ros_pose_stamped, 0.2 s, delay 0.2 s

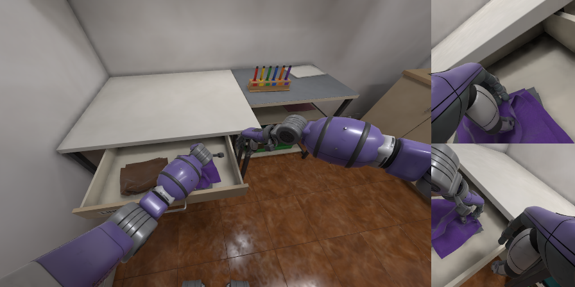R 535 -119 857, -2 15 -99, 79 60 7, 32, tips 15 24 125, 21 70 125, 4 70 125, -13 71 121. L 592 76 717, 8 2 -100, -95 -30 -8, 30, tips 15 -24 124, 24 -69 126, 6 -69 125, -10 -40 66. Base. Head 0 49. Camera 157 0 1330, 66 0 -75, 0 -100 0
right_pose: {position: {x: 0.5348, y: -0.1187, z: 0.8575}, orientation: {x: -0.441, y: -0.894, z: -0.061, w: 0.043}}
right_gripper: {position: 0.0316}
right_thumb: {thumb_x: 0.0148, thumb_y: 0.0237, thumb_z: 0.1246}
right_index: {index_x: 0.0208, index_y: 0.0702, index_z: 0.1253}
right_middle: {middle_x: 0.0039, middle_y: 0.0705, middle_z: 0.1253}
right_ring: {ring_x: -0.0125, ring_y: 0.0707, ring_z: 0.1214}
left_pose: {position: {x: 0.5918, y: 0.0762, z: 0.7171}, orientation: {x: -0.804, y: 0.593, z: -0.024, w: 0.032}}
left_gripper: {position: 0.0297}
left_thumb: {thumb_x: 0.0152, thumb_y: -0.0244, thumb_z: 0.1244}
left_index: {index_x: 0.0237, index_y: -0.0692, index_z: 0.1257}
left_middle: {middle_x: 0.0065, middle_y: -0.0691, middle_z: 0.1252}
left_ring: {ring_x: -0.0100, ring_y: -0.0402, ring_z: 0.0661}
base: {forward: 0.0000, left: 0.0000, turn_left: 0.000}
head: {pan: 0.002, tilt: 0.850}

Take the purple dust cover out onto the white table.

right_gripper: {position: 0.0319}
right_thumb: {thumb_x: 0.0148, thumb_y: 0.0235, thumb_z: 0.1246}
right_index: {index_x: 0.0207, index_y: 0.0703, index_z: 0.1253}
right_middle: {middle_x: 0.0039, middle_y: 0.0706, middle_z: 0.1253}
left_pose: {position: {x: 0.5919, y: 0.0773, z: 0.7144}, orientation: {x: -0.804, y: 0.593, z: -0.023, w: 0.032}}
left_gripper: {position: 0.0298}
left_thumb: {thumb_x: 0.0153, thumb_y: -0.0242, thumb_z: 0.1244}
left_index: {index_x: 0.0236, index_y: -0.0691, index_z: 0.1256}
left_middle: {middle_x: 0.0068, middle_y: -0.0690, middle_z: 0.1251}
left_ring: {ring_x: -0.0100, ring_y: -0.0403, ring_z: 0.0653}
base: {forward: 0.0001, left: 0.0000, turn_left: 0.000}
